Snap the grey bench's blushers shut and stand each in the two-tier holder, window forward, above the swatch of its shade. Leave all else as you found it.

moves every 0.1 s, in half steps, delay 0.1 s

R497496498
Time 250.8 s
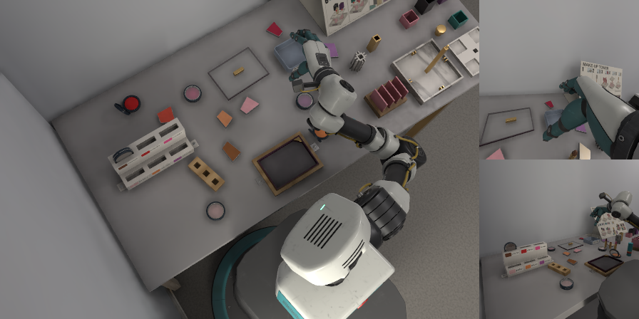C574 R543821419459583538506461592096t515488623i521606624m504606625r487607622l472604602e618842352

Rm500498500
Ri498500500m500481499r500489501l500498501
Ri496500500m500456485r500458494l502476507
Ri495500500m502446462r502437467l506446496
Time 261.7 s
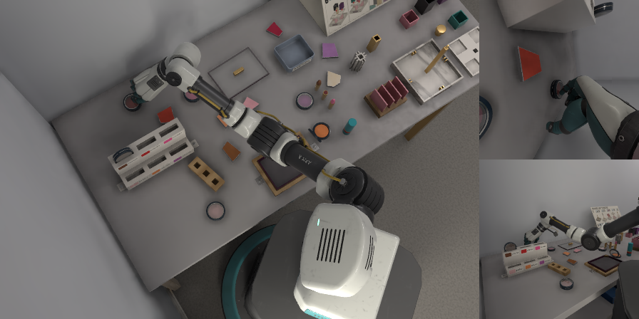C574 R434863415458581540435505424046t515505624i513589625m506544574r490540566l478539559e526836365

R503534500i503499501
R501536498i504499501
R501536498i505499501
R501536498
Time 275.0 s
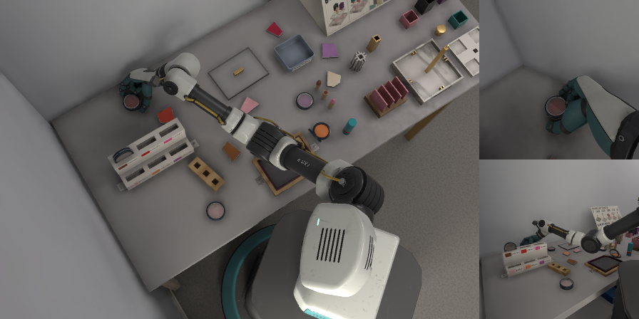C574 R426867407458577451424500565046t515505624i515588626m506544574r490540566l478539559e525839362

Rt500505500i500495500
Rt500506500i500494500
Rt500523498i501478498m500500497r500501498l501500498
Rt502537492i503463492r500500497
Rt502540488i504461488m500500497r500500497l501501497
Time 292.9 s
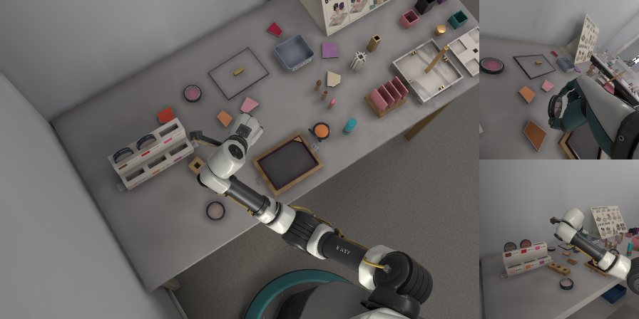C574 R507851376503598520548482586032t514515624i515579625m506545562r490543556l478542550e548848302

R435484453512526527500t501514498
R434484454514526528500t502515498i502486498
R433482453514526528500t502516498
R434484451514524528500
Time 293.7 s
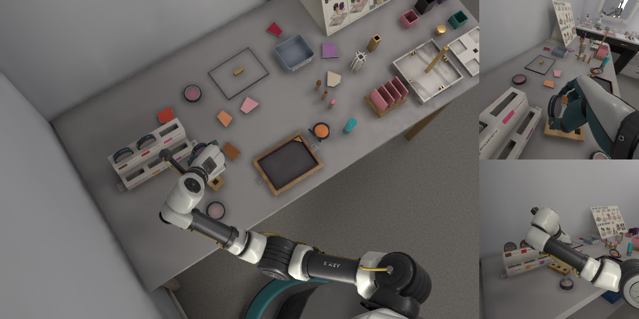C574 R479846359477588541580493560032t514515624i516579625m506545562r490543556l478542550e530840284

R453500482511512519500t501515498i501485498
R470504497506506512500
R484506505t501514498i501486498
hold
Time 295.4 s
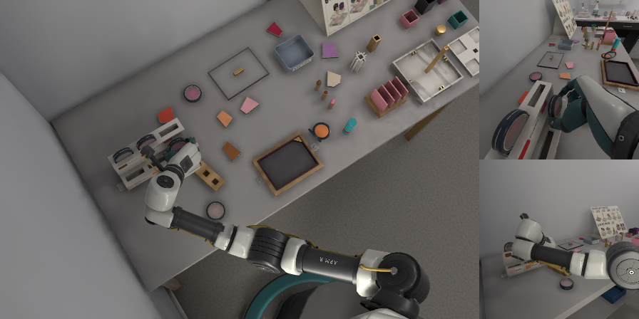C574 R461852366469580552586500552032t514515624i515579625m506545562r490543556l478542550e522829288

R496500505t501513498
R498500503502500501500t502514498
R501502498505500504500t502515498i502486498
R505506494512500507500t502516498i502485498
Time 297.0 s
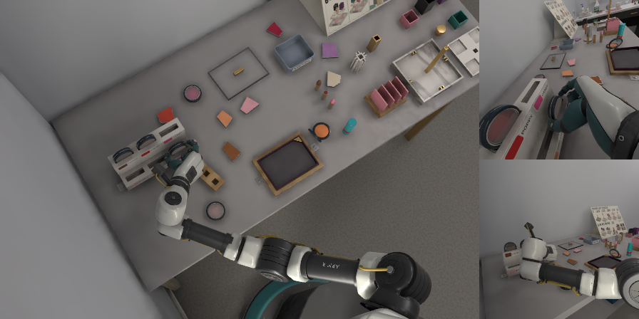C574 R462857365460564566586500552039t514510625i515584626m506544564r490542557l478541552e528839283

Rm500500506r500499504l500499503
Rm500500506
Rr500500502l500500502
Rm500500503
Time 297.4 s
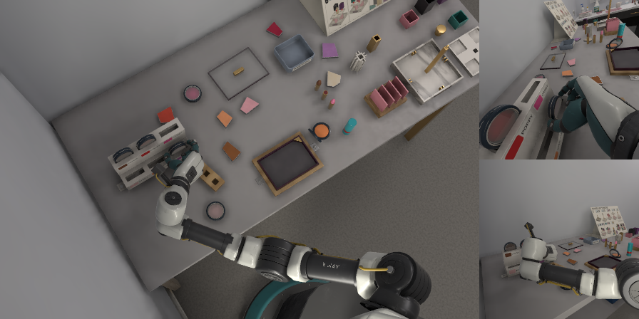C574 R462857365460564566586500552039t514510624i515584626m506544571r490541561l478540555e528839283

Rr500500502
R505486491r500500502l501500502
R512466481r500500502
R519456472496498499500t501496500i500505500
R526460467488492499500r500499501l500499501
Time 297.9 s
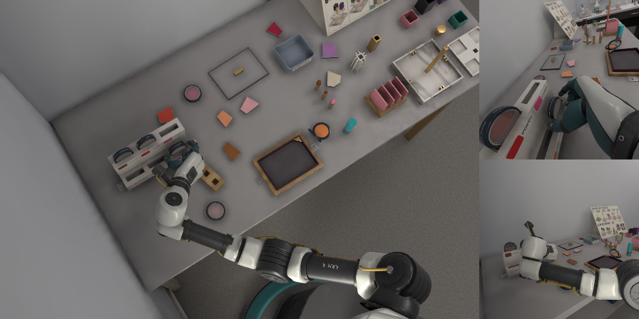C574 R463855364460564566586500552039t515510624i515584626m506544574r490541565l478540559e529840282

R528474466482486497500t500496500r500499501
R530488468477478497500
R532498469475474496500l501500500
R532502469477470497500
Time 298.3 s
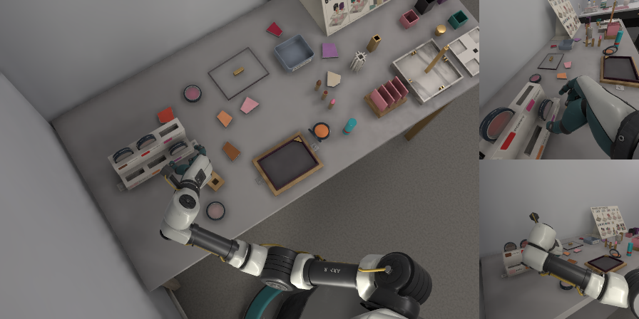C574 R468850357456571554580505559045t515506625i515588626m506544574r490540566l478539560e532844277

R530502470480466500500
R530502470484464501500
R530502470489462501500
R529504472492462501500
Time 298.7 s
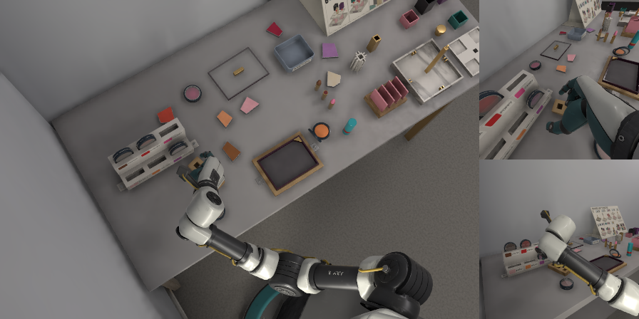C574 R474851350446578532565515575046t515505624i515588626m506544574r490540566l479539560e538851274

R528504474493460502500
R527502475496460502500
R525502474500460503500
R524502476500460503500
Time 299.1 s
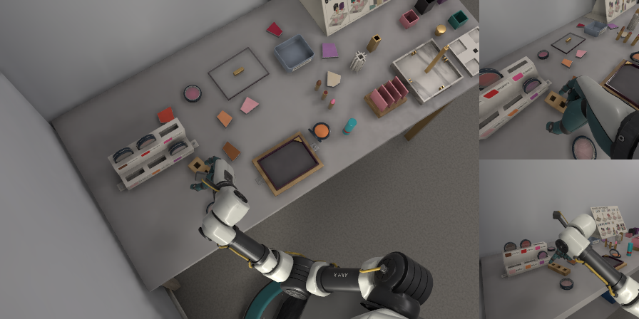C574 R479853344439578512542519589046t515505624i515588626m506544574r490540566l479539560e547857273

R524504476502460504500
R523502477503460502500
R520502477506460502500
R520502477506460502500
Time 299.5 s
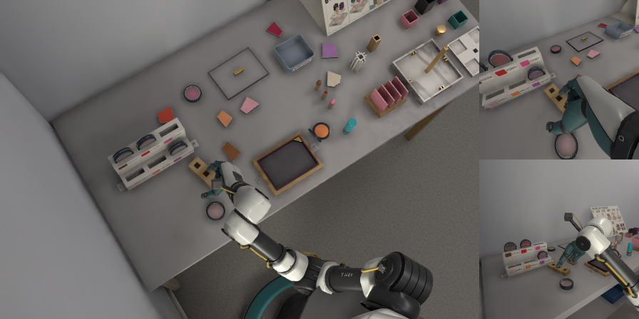C574 R483854340436577497519519596046t515505624i515588626m506544574r490540566l479539560e556862273

R520502477506460505500
R519500479506462505500
R519500479509462505500
R519502479509462505500
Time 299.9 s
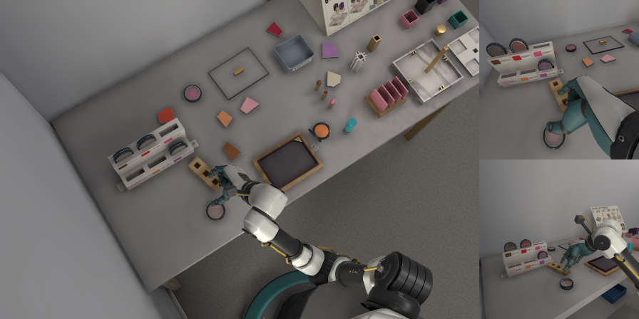C574 R487855335437576483491515598046t515505624i515588626m506544574r490540566l479539560e568866278

R519502479509460505500
R517500481509460505500
R516500479509462505500
R515500481509464505500
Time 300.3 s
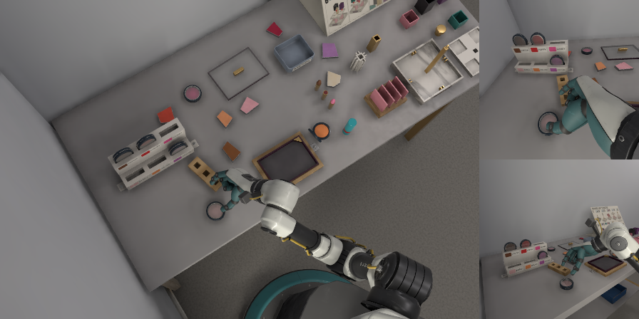C574 R491856331442576470461507592046t515505624i515588626m506544574r490540566l479539560e582867286

R513500483509468505500
R510498487508476503500
R505498491503486502500
hold
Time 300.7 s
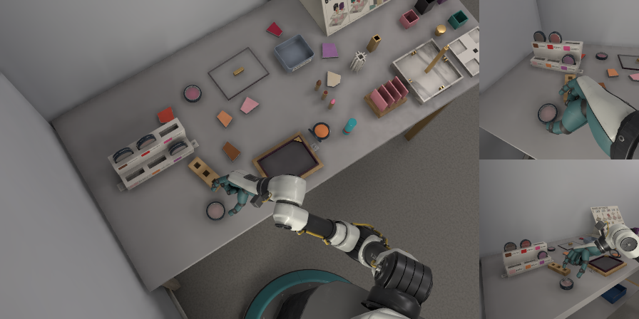C574 R494857327448577462442500581046t515505624i515588626m506544574r490540566l479539560e594865295

R501498496
hold
hold
hold
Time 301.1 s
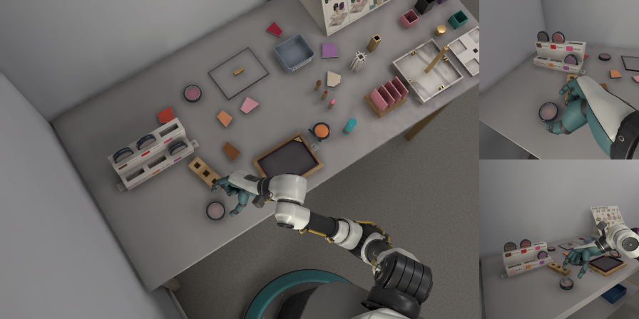C574 R494856327449576461440500580046t515505624i515588626m506544574r490540566l479539560e595864296

hold
R500498500
hold
R498498499
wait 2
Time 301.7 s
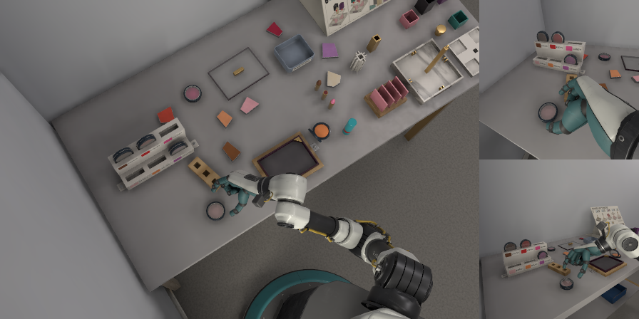C574 R494857327449576461440500580046t515505624i515588626m506544574r490540566l479539560e595864297

hold
R491512488
R483528479
R480536474
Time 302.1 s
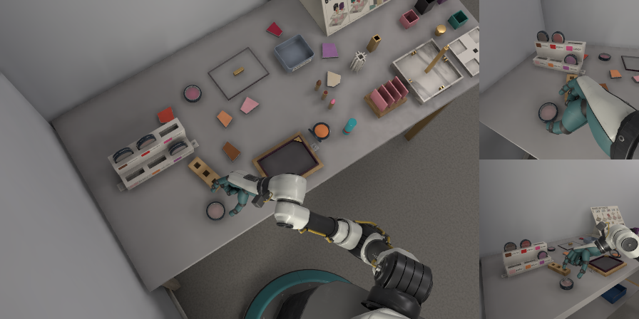C574 R494857327449577461440500580046t515505624i515588626m506544574r490540566l479539560e594865295

R482534478
R488528486
R493522492
R498514496
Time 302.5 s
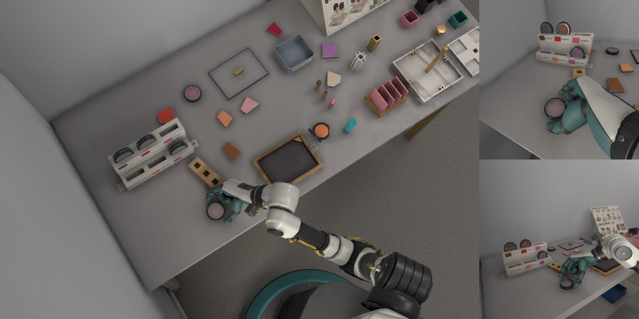C574 R489865323449576461440500580046t515505624i515588626m506544574r490540566l479539560e589868284

R498508496
hold
hold
R500500497t499506500i500494500
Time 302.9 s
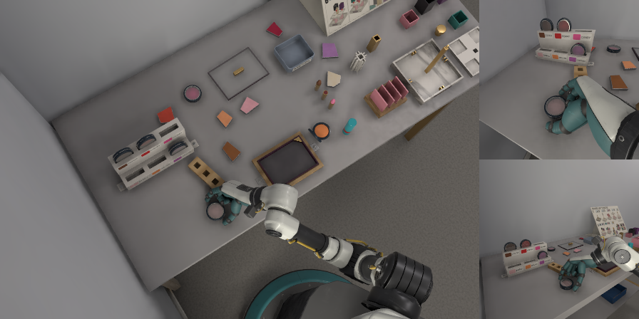C574 R489867322448576461440500580046t516505625i515589626m506544574r490540566l479539560e589868283

Rt500520499i501480499m500500497r500501498l500500498
Rt502535495i503466495r500500497
Rt502542488i504460488m500500497r500500497l501500497
Rm500500497r500500497
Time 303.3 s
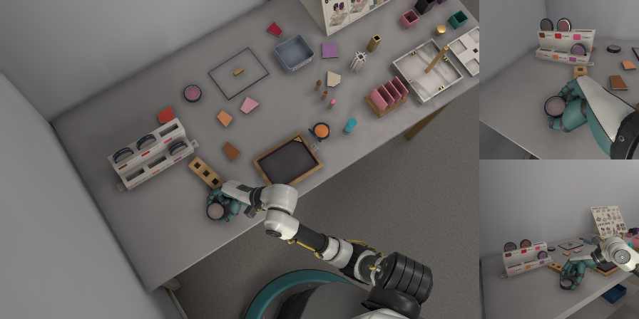C574 R489867322448576461440500580032t517514625i516578626m506544572r490540564l479539558e589868283

Rm500500497r500500497l501501497
Rt502532491i505468491m500500497r500500497
Rt501525495i504475495m500500497r500500497l500500498
Rt500517497i502482497m500500497r500501497l500500498
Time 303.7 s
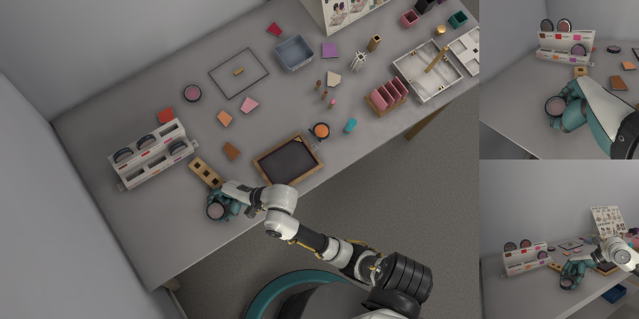C574 R489867322448576461440499580030t516516624i515578625m506544568r490540560l479540554e589868282

Rt499512498i500487498m500500497l500500498
R500490497501500498500t499508499i500492499m500500497r500501498l500501498
R498470499501498498500t499506499i500494499m500501498
R489456501507494498500m500501500r499501500l500501500
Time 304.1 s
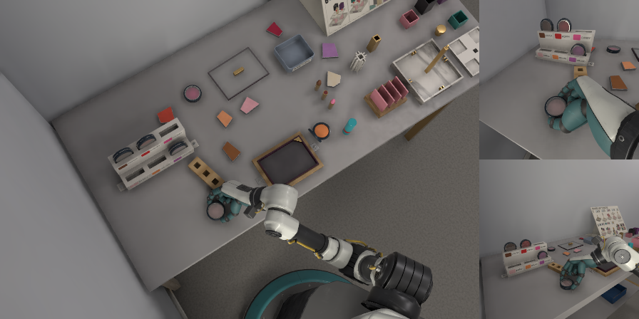C574 R489866322449577462440500580032t515514624i515579625m506544564r490541557l479540552e589868282

R479458504515488497500t500511499i501489499
R467466507524484496500t501517498i502483498
R458476508528480494500t502522496i503479496r500501499l500501499
R454480510531476493500t502521497m500500499
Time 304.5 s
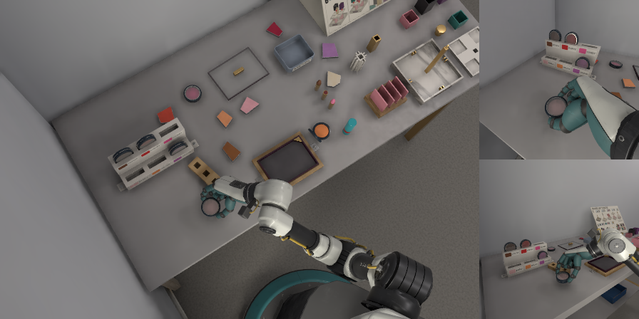C574 R484859324454582466433492574032t515515624i515578625m506545564r490542558l478541552e580867285

R454484510532476492500t502519497i502481497
R456484511533476493500t502518497i501483497r500501499
R456484511532476494500t501517498i500484498m500500499
R457484510531474493500t501516498i501485498
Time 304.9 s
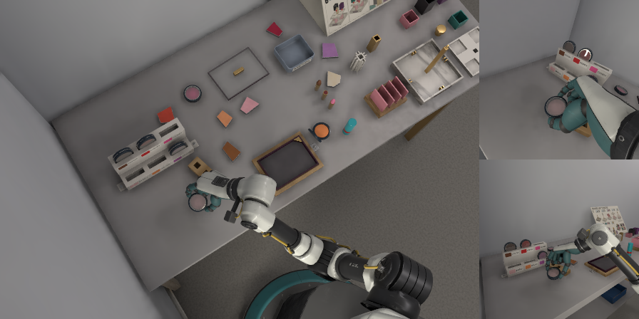C574 R475857327464591478421482558032t516515624i515578625m506545563r490543556l478542551e566864284

R457484510531474493500t501515498i501486498
R457484510531474493500t501513498i502487498
R457484510531474493500
R460484509531474493500
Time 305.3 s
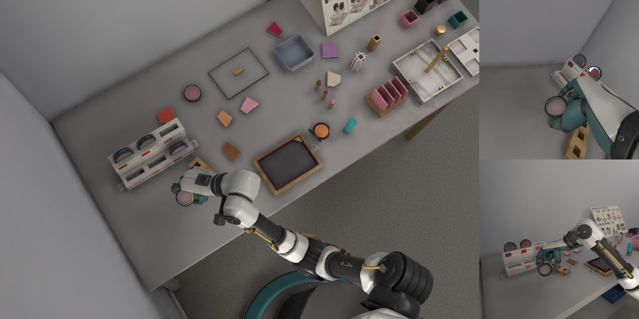C574 R468855330470595490412477541032t516515624i515579625m506545563r490543556l478542551e556860285

R460484509529474495500t501514498i501486498
R460486509531474496500t501516498i501484498
R460486509531474496500
R461486508529474495500
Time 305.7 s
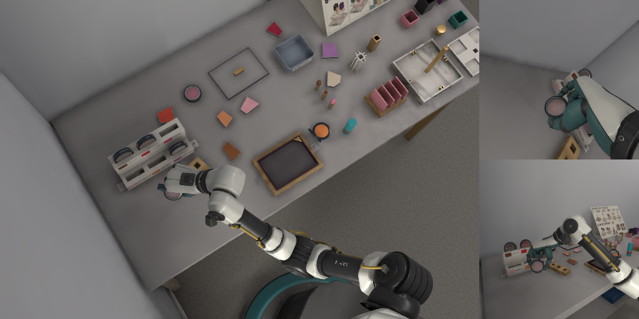C574 R459853333475597505405474519032t516515624i515578625m506545563r490543556l478542551e547855286

R461486508529474495500i501485498
R461486508529474495500t501514498i501486498
R461486508529474495500i501487498
R463486509529472495500t501513498
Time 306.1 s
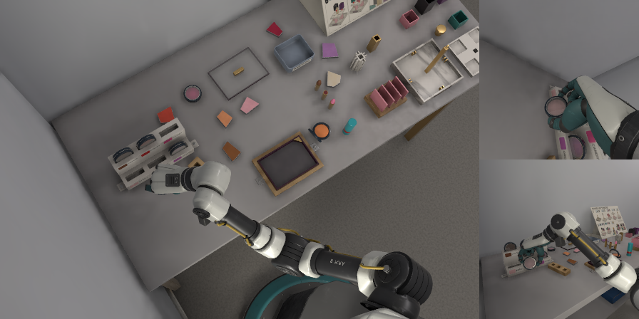C574 R450851336477595522403478493032t516515624i515578626m506545563r490543556l478542551e540849287

R464488507529472495500i501488498
R464488507529472495500t500512499
R464488507531472496500t500513498
R465488509531474496500t501515498i502485498
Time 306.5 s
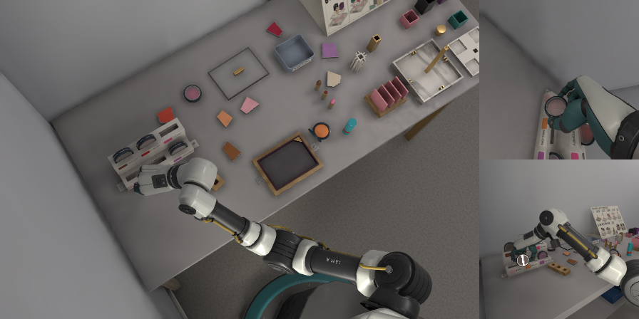C574 R442849339475590537406486470032t516514624i515578625m506545563r490543556l478542551e534843289

R465488509529474495500t501516498
R467490510525476497500i502485498
R469496514522478497500t500516498
R475504516517484498500
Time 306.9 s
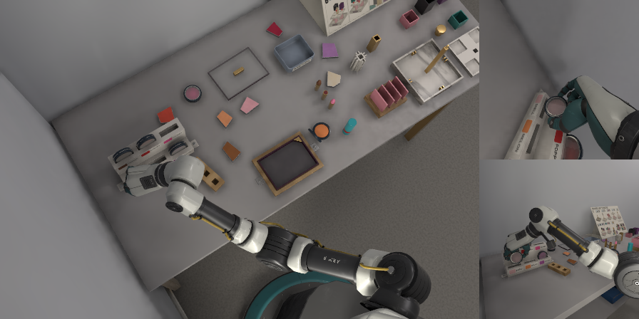C574 R436847342470583547412495454032t516515624i515578625m506545563r490543556l478542551e529837290

R482506517
R491506511
R498500503502498501500
hold
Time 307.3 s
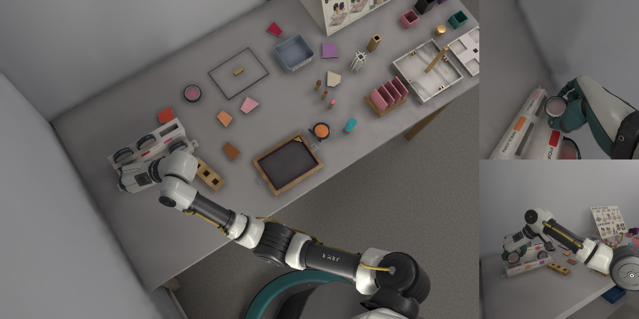C574 R432849346468580551415500447032t516515624i515578625m506545563r490543556l478542551e527833292

hold
hold
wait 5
R502504497500502500500
R502512497
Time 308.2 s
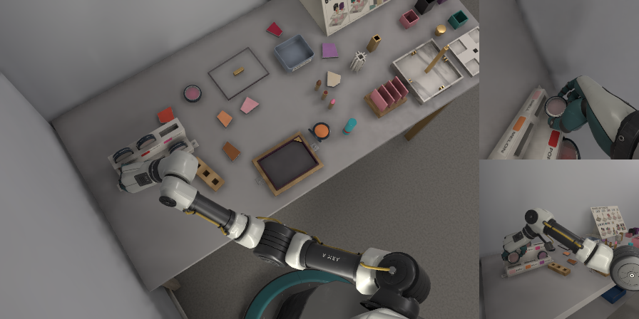C574 R431849346467579551416500446032t516515624i515578625m506545563r490543556l478542551e527834292

R501514498t502516498
R500508500
R499504502
R496504505
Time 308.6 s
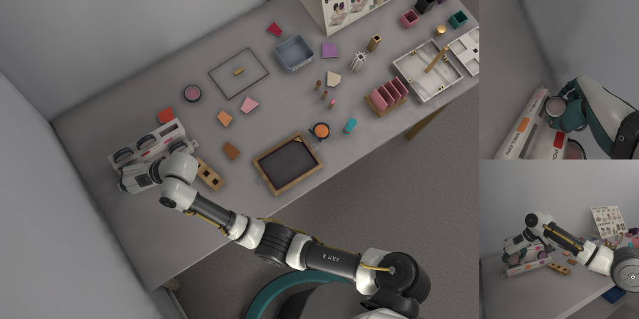C574 R432852346468580551415500447032t516515624i515578625m506545563r490543556l478542551e528834292

R495502506
R496502505
R496500505
R498502503
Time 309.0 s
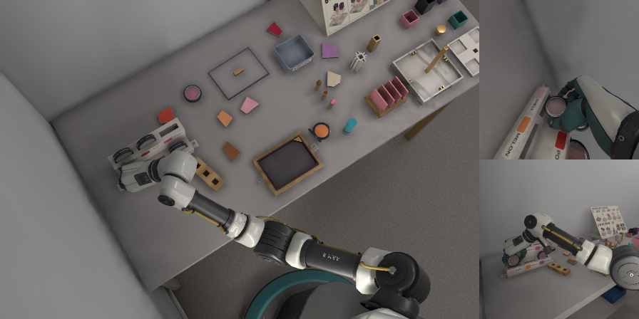C574 R431853347468580551415500447032t517515624i515578625m506545563r490543556l478542551e527833293

R501504498506500502500
R505506494511500506500
R507510488517500511500
R508512486522500514500
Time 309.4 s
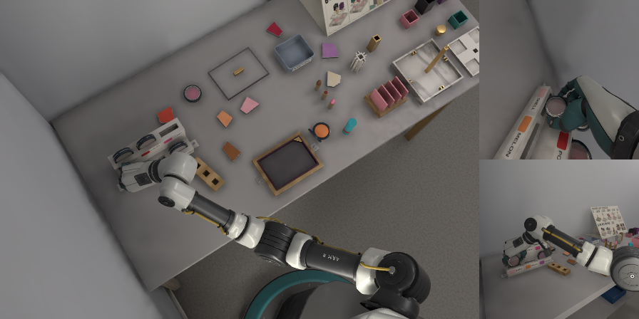C574 R430855348466577554415500447032t517515624i516578625m506545563r490543556l478542551e528835292

R508512486522500514500
R507510491519500512500t500512499i501488499
R503506492511500506500t500504500i500496500
Rt500499500i500501500
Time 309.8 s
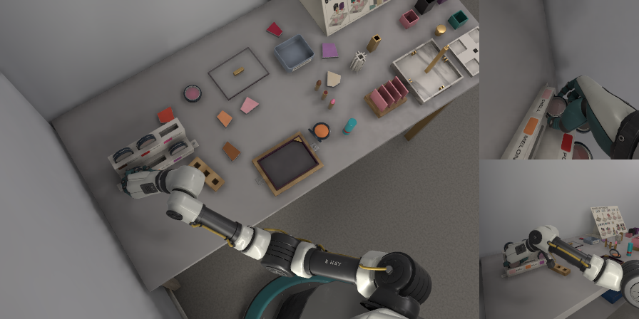C574 R431857346460566564415499447032t517515624i515579625m506545563r490543556l478542551e533843286

Rt500497500i500503500
Rt500496500i500504500
Rt501497500
Rt500498500m500499503r500499502l500499501
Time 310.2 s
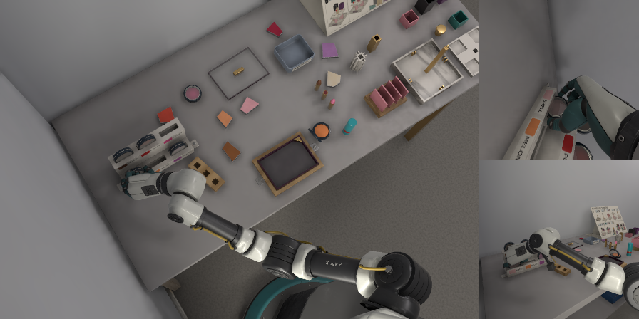C574 R431858346460564565415500447037t516511625i515582626m506545563r490543556l478542551e533844285

Rm500499507r500500504l501498505
Rt499500500m500498507r500499504l500499503
Rm500500506r500497504l501498503
Rm500500505r500497504l501498503
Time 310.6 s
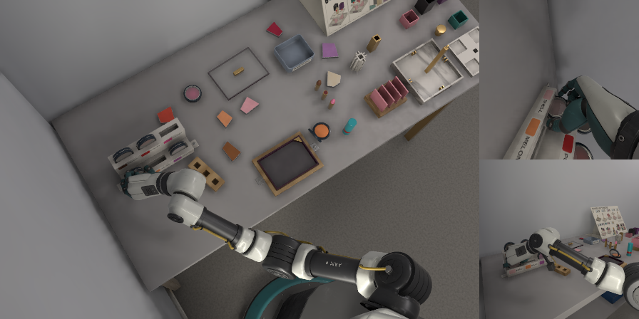C574 R431858346460564565415500447039t516510625i515583626m506543569r490542560l478540555e533844285

Rt499500500r500499505
hold
Rl500500501
R506486492m500500501l500500501
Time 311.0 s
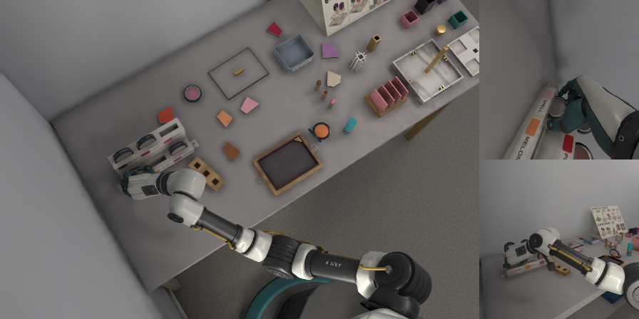C574 R431858346460564565415500447039t515510625i515583626m506543574r490540565l479538558e533844285

R512466481
R517446481497504500500t500496500i500505500l500501501
R519434489492510501500
R521430506485516503500
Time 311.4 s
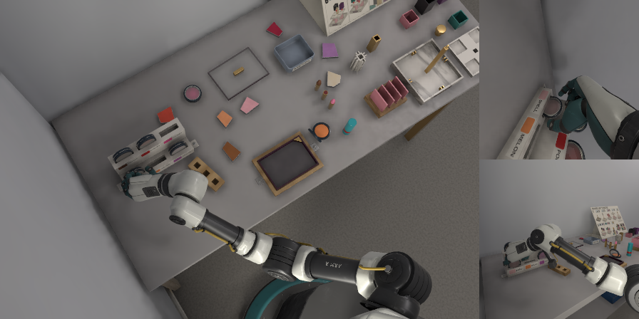C574 R433854344460564565415500447039t515510625i515584626m506543574r490540566l479538559e533844284

R521430522478522503500t500498500
R521434534473526502500
R522436537472528504500
R523444536474530505500
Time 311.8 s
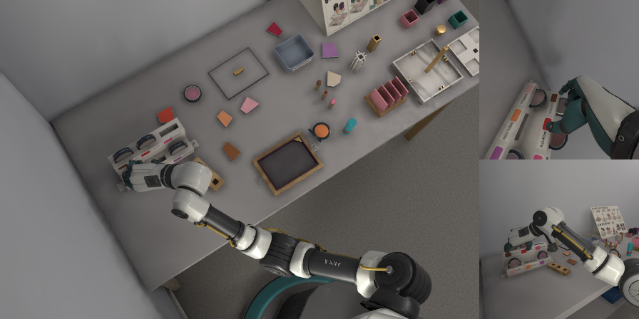C574 R437841346466572561409493458045t515505625i515588626m506543574r490540566l478539559e531840288

R523448536474530505500
R521454534474530505500
R522458537475530506500
R522464537475530506500
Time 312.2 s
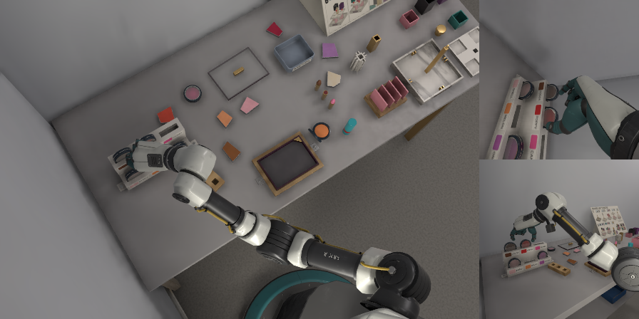C574 R443830355476583551403483483046t515505625i515588626m506543574r490540566l478539559e529835295

R523470538477528507500
R523474536475530509500
R523480536475530509500
R523482536477530510500
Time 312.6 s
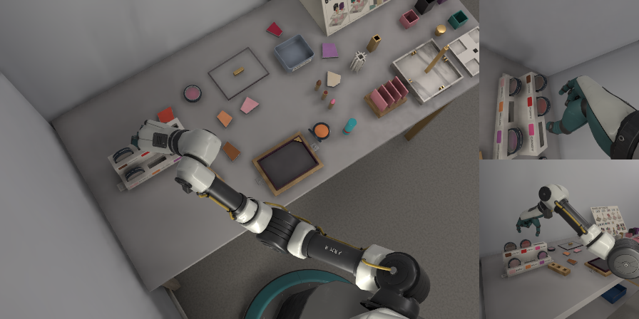C574 R447825362481590540403477507046t515505625i515588626m506543574r490540566l478539559e530831301

R525486537478530508500
R525490537478530508500
R525492537479530511500
R525494537479532511500
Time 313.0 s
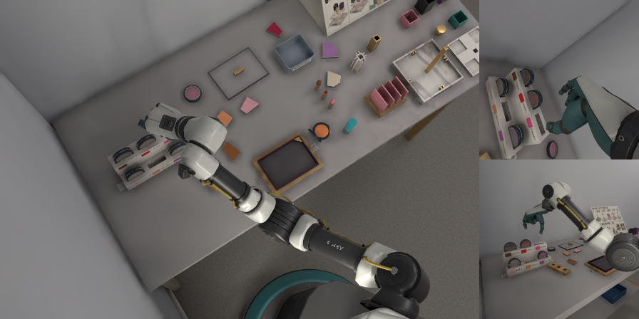C574 R452823370483594529409474531046t515505625i515588626m506543574r490540566l478539559e531828307

R526498535479532511500
R524498534480530513500
R526502535480530513500
R526502535480532513500
